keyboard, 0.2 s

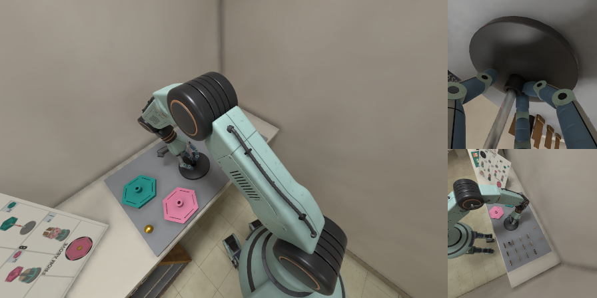R -143 599 376, 47 87 -13, 20 4 98, 26, tips 0 -44 150, 8 5 147, -8 5 146. Base. Camera 1498, 0 81 59, 100 0 0

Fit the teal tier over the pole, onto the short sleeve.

> z5 thumb 0 -5 -1
